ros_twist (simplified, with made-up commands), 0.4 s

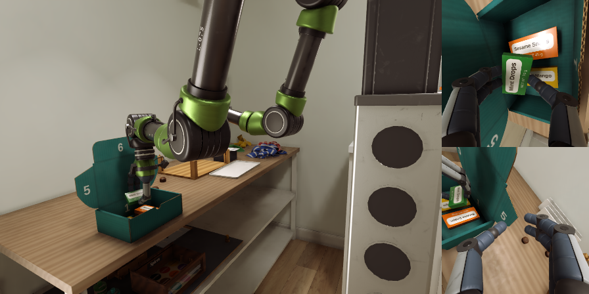R 630 -152 211, 67 54 -52, 75 -46 48, 29, tips 0 -24 145, 12 23 146, -12 23 146. L 586 35 98, 49 -10 -87, -82 28 -50, 39, tips 0 28 145, 12 -28 147, -12 -28 147. Base. Camera -124 592 407, 55 -81 -18, -83 -55 -3

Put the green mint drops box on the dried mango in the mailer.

right_twist: {linear: {x: 0.000, y: 0.000, z: 0.000}, angular: {x: 0.00, y: 0.00, z: 0.00}}
right_gripper: {position: 0.030}
right_thumb: {thumb_x: 0.000, thumb_y: 0.000, thumb_z: 0.000}
right_index: {index_x: 0.000, index_y: 0.000, index_z: 0.000}
right_middle: {middle_x: 0.000, middle_y: 0.000, middle_z: 0.000}
left_twist: {linear: {x: -0.012, y: 0.029, z: 0.014}, angular: {x: 0.44, y: 0.29, z: -1.07}}
left_gripper: {position: 0.024}
left_thumb: {thumb_x: 0.000, thumb_y: 0.000, thumb_z: 0.000}
left_index: {index_x: 0.000, index_y: 0.000, index_z: 0.000}
left_middle: {middle_x: 0.000, middle_y: 0.000, middle_z: 0.000}
cmd_vel: {linear: {x: 0.000, y: 0.000}, angular: {z: 0.000}}
